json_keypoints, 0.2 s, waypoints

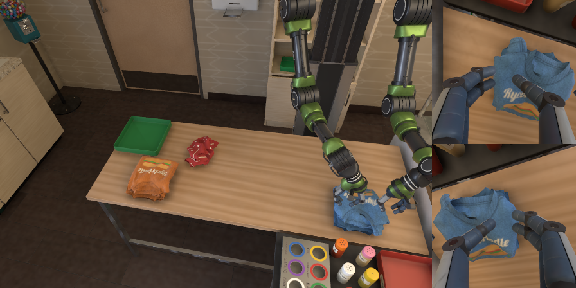R 634 64 143, 8 0 -100, -18 -98 -2, 25, tips 0 -22 145, 12 20 146, -12 20 146. L 635 225 143, 9 0 -100, 16 -99 2, 26, tips 0 22 146, 12 -21 147, -12 -21 147. Base. Camera 1345 -262 1190, -66 -18 -73, -21 98 -6
{"right": {"points": [624.2, 63.6, 262.6, 638.2, 85.7, 143.4, 630.1, 41.7, 142.7], "thumb": [0.0, -21.6, 145.4], "index": [11.5, 20.4, 146.4], "middle": [-11.5, 20.2, 146.2]}, "left": {"points": [624.4, 225.5, 263.0, 638.6, 202.7, 143.8, 631.2, 247.6, 143.0], "thumb": [0.0, 21.8, 146.0], "index": [11.5, -20.8, 146.9], "middle": [-11.5, -20.8, 146.9]}, "base": [0.0, 0.0, 0.000]}

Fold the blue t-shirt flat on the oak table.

{"right": {"points": [643.3, 65.8, 253.9, 651.9, 88.3, 134.2, 643.8, 44.2, 133.8], "thumb": [0.0, -20.6, 145.4], "index": [11.5, 19.5, 146.4], "middle": [-11.5, 21.3, 146.7]}, "left": {"points": [644.0, 223.7, 254.2, 651.6, 201.7, 134.4, 644.3, 245.3, 134.1], "thumb": [0.0, 20.9, 145.9], "index": [11.5, -19.8, 146.9], "middle": [-11.5, -20.4, 146.8]}, "base": [0.0, 0.4, 0.000]}
